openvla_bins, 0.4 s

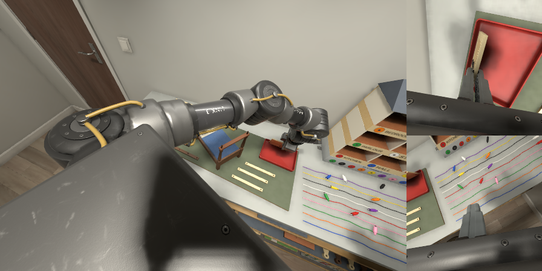R 538 264 349, 37 14 92, 76 53 -39, 0. L 426 43 755, 20 24 95, -43 89 -14, 5. Base. Head 46 53. Camera 1532, 0 -60 -80

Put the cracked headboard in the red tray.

128 128 128 128 128 128 0 128 128 128 128 128 128 104 128 128 128 128 128
